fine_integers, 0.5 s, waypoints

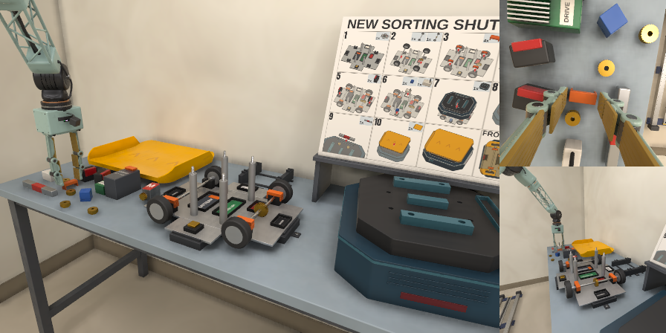R 764 577 46, 0 0 -100, -100 7 0, 57. Base. Camera 52 -495 510, 84 42 -34, 46 -89 3
76402,57734,4591,21431,-22903,19,5682,0,0,0

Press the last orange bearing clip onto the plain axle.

76384,57660,4198,21466,-22994,-32,3579,-2,-2,-1
